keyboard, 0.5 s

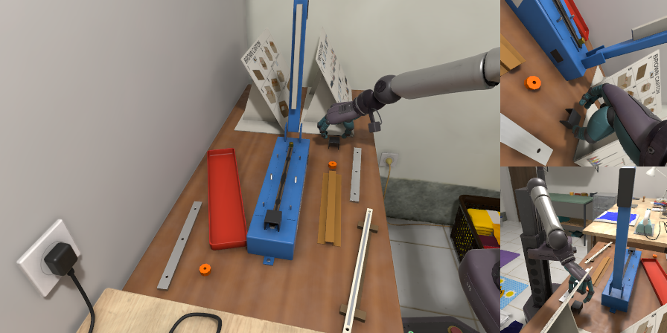R 257 540 900, 6 91 41, -98 -3 21, 44, tips 15 17 124, 23 76 125, 7 76 125, -10 41 66, -21 39 59. Base. Camera 596, -2 59 81, 100 4 0

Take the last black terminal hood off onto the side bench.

> a51 r40 s98 k6 j1
